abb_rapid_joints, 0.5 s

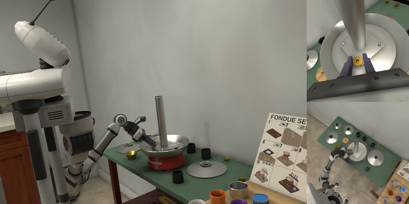R joints -112 43 62 121 110 88 19, 596 343 118, 72 -9 -69, -13 -99 -1, 30. Torso joints 564. Base. Camera 343 -1229 652, 17 97 -19, 97 -19 -11
MoveAbsJ [-111.8,42.9,61.5,121.5,109.9,87.8,18.6], vmax, fine, tool0;
g_MoveTo 30.1;
Set_torso [563.5];
Set_base [0.0,0.0,0.0];

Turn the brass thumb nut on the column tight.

MoveAbsJ [-113.9,42.6,61.1,121.4,108.4,88.7,20.5], vmax, fine, tool0;
Set_base [-0.1,0.1,0.0];
